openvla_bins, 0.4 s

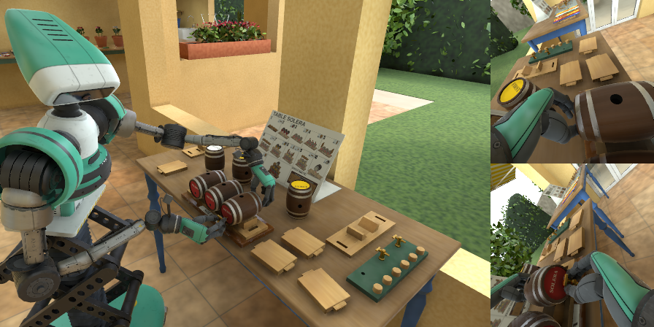R -82 194 1070, 73 -18 65, 62 58 -53, 3, tips 15 36 125, 25 54 126, 6 55 125, -10 43 56, -22 42 51. L 48 144 1167, -23 93 27, -83 -34 45, 16, tips 15 -31 124, 24 -62 125, 6 -62 125, -10 -40 66, -21 -39 60. Base. Camera 712, 2 -90 -44

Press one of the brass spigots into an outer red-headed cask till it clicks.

131 127 129 128 128 128 0 128 128 128 128 128 128 128 128 128 128 128 128 128 128 128 128 128 128 128 128 128 42 128 128 128 128 128 128 128 128 128 128 128 128 128 128 128 128 128 128
